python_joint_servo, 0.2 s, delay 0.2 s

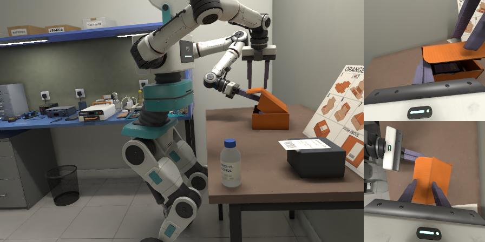R joints 115 22 -108 92 -57 69 -27, 453 -11 174, -5 27 -96, 100 -1 -5, 52. L joints 101 11 -134 135 -163 103 140, 461 87 98, 92 0 -39, 0 -100 1, 2. Torso joints 270. Base. Camera 492 -1135 303, -32 92 -23, 95 31 -8
right.servo_j([2.002, 0.393, -1.880, 1.606, -1.001, 1.208, -0.476])
right.gripper.move(0.052)
left.servo_j([1.759, 0.195, -2.331, 2.355, -2.838, 1.791, 2.438])
left.gripper.move(0.002)
torso.move(0.270)
base.move(0.000, 0.000, 0.000)

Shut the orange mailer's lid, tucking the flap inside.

right.servo_j([1.984, 0.395, -1.892, 1.614, -1.020, 1.186, -0.475])
left.gripper.move(0.018)
